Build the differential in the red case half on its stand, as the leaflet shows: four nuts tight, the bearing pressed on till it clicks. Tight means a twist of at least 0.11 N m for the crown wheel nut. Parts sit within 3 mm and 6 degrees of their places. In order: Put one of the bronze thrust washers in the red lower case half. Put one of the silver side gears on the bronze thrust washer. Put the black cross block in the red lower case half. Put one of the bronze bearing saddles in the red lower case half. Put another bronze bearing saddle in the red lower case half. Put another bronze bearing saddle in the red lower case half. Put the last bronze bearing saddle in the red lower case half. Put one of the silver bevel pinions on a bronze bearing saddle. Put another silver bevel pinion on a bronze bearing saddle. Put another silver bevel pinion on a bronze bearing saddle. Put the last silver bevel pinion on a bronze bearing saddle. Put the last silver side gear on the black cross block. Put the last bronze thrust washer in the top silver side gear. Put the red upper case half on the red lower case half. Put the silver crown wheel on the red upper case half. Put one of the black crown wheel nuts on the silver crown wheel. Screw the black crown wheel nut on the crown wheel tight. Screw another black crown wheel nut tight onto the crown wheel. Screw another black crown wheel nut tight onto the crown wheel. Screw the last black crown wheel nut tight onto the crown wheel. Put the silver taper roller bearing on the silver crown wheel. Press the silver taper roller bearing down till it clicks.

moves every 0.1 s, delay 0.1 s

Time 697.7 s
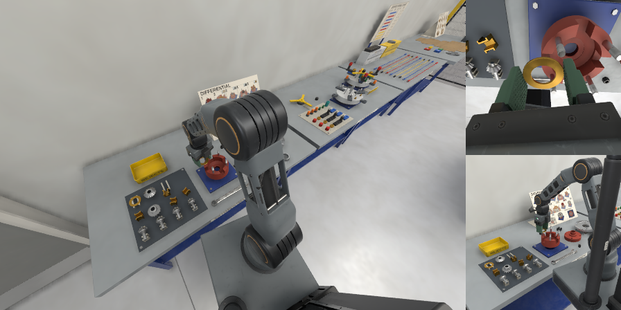C551 R470641356500600500569500572051e508542300

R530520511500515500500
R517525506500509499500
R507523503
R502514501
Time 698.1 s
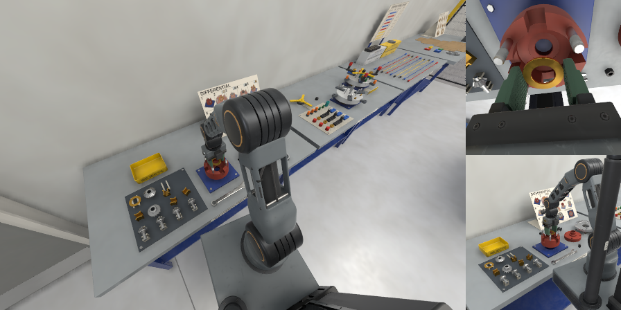C551 R481650360500600500582500557051e511543304

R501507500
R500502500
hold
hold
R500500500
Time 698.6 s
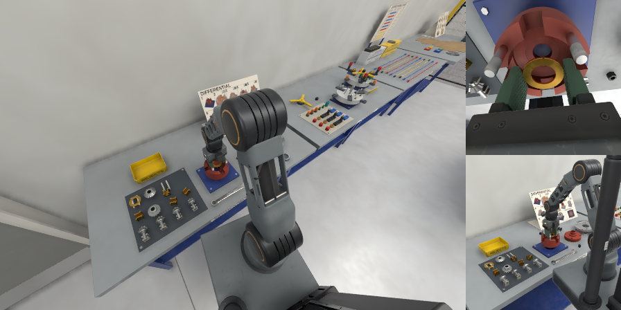C551 R482653360500600500582500557051e510544306

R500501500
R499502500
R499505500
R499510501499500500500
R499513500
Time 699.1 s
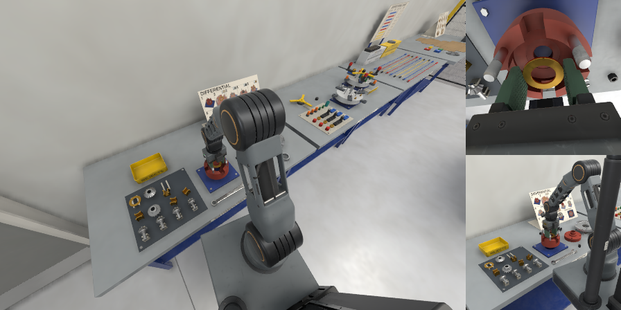C551 R481654360500600500582500557051e510545307

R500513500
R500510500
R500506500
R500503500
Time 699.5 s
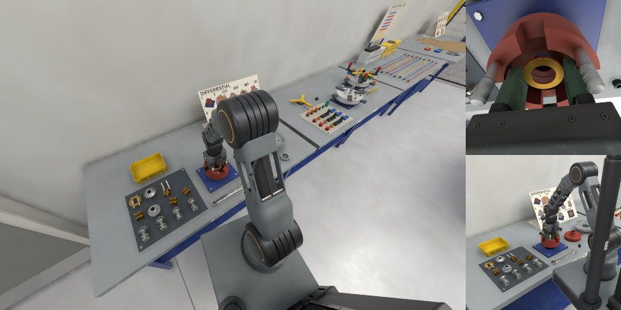C551 R481659360500600499582500557051e508547310

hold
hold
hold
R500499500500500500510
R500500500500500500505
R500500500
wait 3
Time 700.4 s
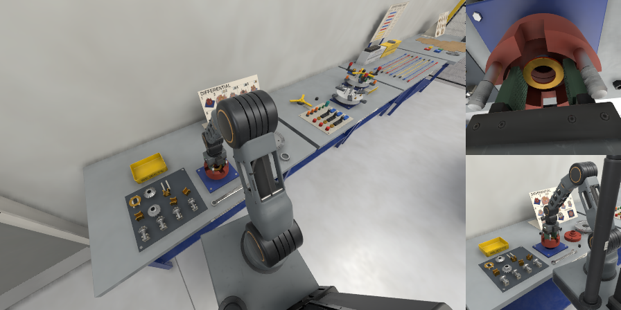C551 R481660360500600499582500557051e508548311

hold
hold
R500498500
R500496500
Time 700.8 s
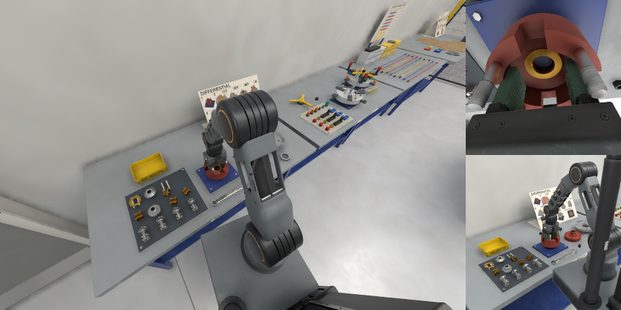C551 R481660360500600499582500557056e508547311

R499488500
R498477499
R492469496500499500500
R482465493500497500500
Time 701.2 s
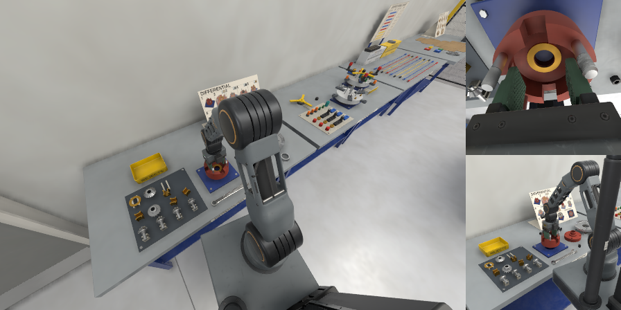C551 R481654360500600499582500557055e509545307

R468471488500494500500
R456482482500491500500
R449495479500489500500
R445507478500489500500
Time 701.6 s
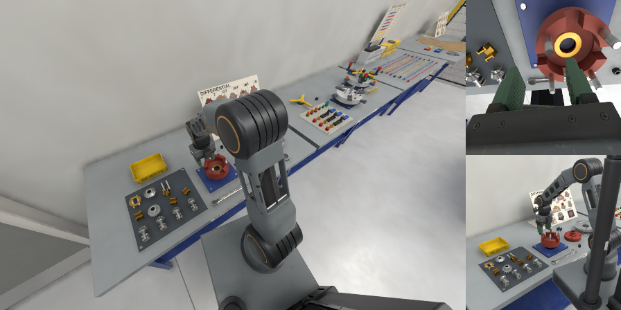C551 R470643356500600500578500562056e508542300

R443515478500489500500
R444519478500488501500
R444520477499488501500
R444520477499489501500
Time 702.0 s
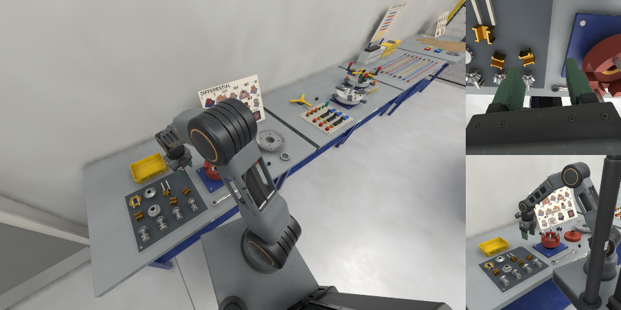C551 R443647345501600500565499576056e495548301

R443521477500489501500
R444521478500489501500
R450519480500490501500
R458516483500491501500
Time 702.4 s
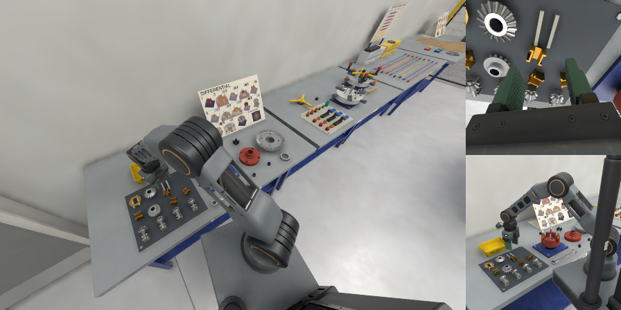C551 R418655335501600500551500586056e479559301

R470511488500493501500
R484507494
R493504498
hold
